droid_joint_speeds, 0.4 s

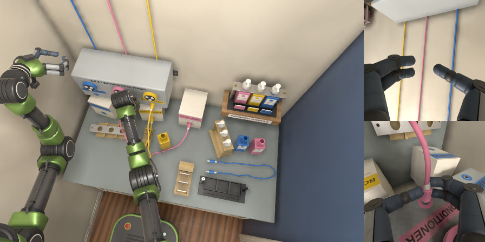R joints -28 55 53 -13 -96 -63, 736 163 1026, 23 56 -79, -15 83 54, 6, tips 0 -9 123, 12 13 132, -12 16 132. L joints 12 61 112 -2 -104 -109, 706 280 1440, 77 -43 -47, 48 88 0, 29, tips 0 23 129, 12 -22 130, -12 -23 130. Torso joints 616. Base. Camera 251 -248 2173, 37 8 -93, 19 -98 -1

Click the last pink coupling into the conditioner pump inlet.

[0.03, 0.15, -0.32, 0.01, 0.16, 0.01, 1.00, 0.000, -0.002, 0.003, 0.000, 0.000, 0.000, 0.000, 0.000, 0.000, 0.00, 0.00, -0.02, 0.00, 0.02, 0.00, 0.77, 0.000, 0.000, 0.000, 0.000, 0.000, 0.000, 0.000, 0.000, 0.000, 0.000, -0.001, 0.000, 0.000]
